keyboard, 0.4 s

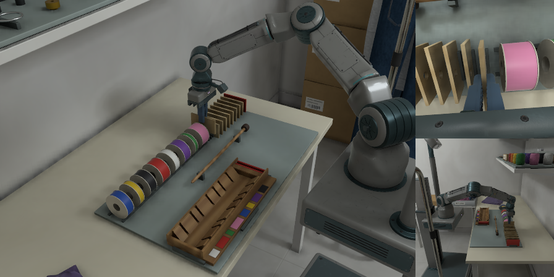R -32 801 1284, 0 100 0, -53 0 -85, 5. Base. Camera 897, -1 57 82, 100 2 0

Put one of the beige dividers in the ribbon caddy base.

> d22 r63 s38 x5
